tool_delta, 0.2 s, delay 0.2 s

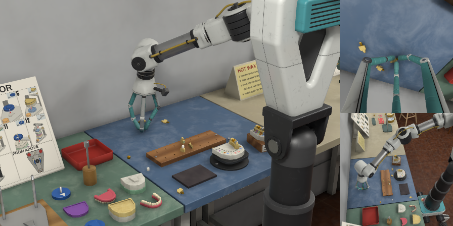R -106 856 1741, -9 99 8, -87 -4 -49, 11, tips 0 -11 199, 10 7 198, -11 6 199. Base. Camera 869, 0 42 91, 100 1 0

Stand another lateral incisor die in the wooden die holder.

R503496499500500573489t500502500i499499500m504496498 B500500500
